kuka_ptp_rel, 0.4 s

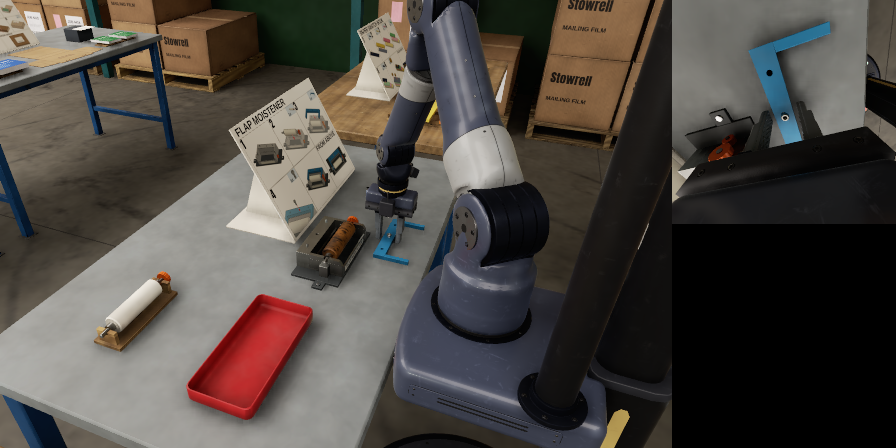R joints 50 48 104 0 28 -140, 306 -291 15, 0 0 -100, -100 -1 0, 38. Torso joints 589. Base. Camera 47 679 684, 32 -78 -54, -92 -38 1

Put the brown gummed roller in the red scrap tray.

PTP_REL {A1 -1.43, A2 -7.62, A3 4.59, A4 -1.65, A5 0.49, A6 2.91}
